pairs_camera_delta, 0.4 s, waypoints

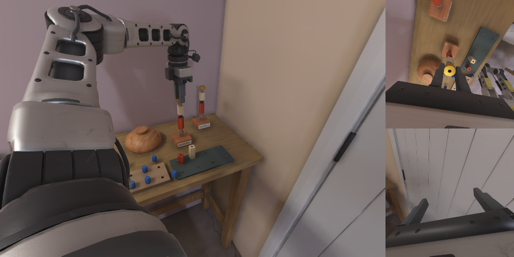R 460 196 -144, 56 -29 78, 79 -11 -61, 110. L -48 -114 635, 0 84 55, 51 47 -72, 26. Base. Head 55 33. Camera 465, 0 -83 -55

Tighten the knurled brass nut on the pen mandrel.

R: position x=+0 y=+0 z=+0 | L: position x=-1 y=+1 z=-1 rotation rx=+0.0 ry=+45.6 rz=+30.1 grip=-8 | base forward=+0 left=+0 turn_left=+0.0
